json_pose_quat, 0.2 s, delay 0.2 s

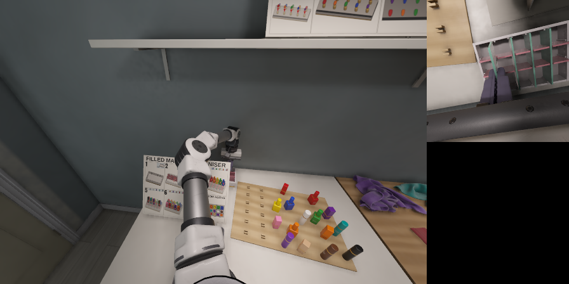R 869 -26 104, -16 1 -99, 2 100 0, 2. Base. Camera 258 9 712, 82 8 -57, 10 -99 0
{"arm": {"position": [0.869, -0.026, 0.104], "rotation": [0.079, -0.012, -0.997, -0.002], "gripper": 0.002}, "base": [0.000, 0.000, 0.000]}

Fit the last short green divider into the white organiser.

{"arm": {"position": [0.869, -0.026, 0.095], "rotation": [0.078, -0.012, -0.997, -0.002], "gripper": 0.000}}
